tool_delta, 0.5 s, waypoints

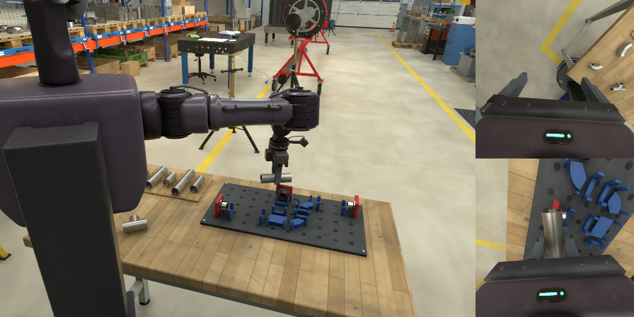R 154 603 1065, -1 100 0, 12 0 -99, 33. L -782 403 929, 0 100 0, 95 0 32, 110. Base. Camera 713, 1 44 90, 100 -3 0

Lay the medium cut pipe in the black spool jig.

R682577507500501544490 L500500500 B500500500
